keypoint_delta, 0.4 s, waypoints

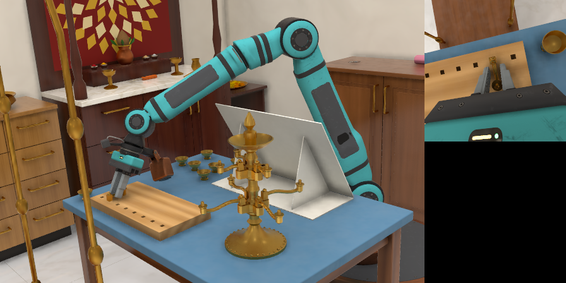R -335 598 1499, -37 86 -34, -67 0 74, 22. Base. Camera 642, -2 29 96, 100 7 0

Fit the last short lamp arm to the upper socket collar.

R501500500484499516514499484 B500500500
